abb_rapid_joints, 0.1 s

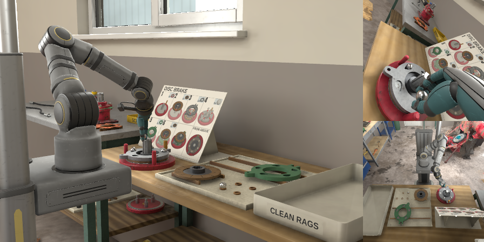R joints -90 43 -80 127 -82 -53 83, 417 197 119, 0 0 -100, 66 75 0, 14, tips 13 26 104, 20 52 106, 5 53 105. Torso joints 570. Base. Camera -529 -1175 460, 63 76 -17, 77 -63 0
MoveAbsJ [-90.1,43.1,-79.7,127.3,-81.8,-52.9,82.7], vmax, fine, tool0;
g_MoveTo 14.0;
Set_thumb [13.0,25.9,104.5];
Set_index [19.9,52.4,105.5];
Set_middle [5.4,52.8,104.9];
Set_torso [569.8];
Set_base [0.0,0.0,0.0];

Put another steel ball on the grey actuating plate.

MoveAbsJ [-90.0,46.1,-73.3,122.4,-79.0,-52.3,82.5], vmax, fine, tool0;
g_MoveTo 12.9;
Set_thumb [13.3,26.9,104.2];
Set_index [19.8,51.7,105.4];
Set_middle [5.5,52.4,104.3];
Set_base [0.1,0.0,0.0];
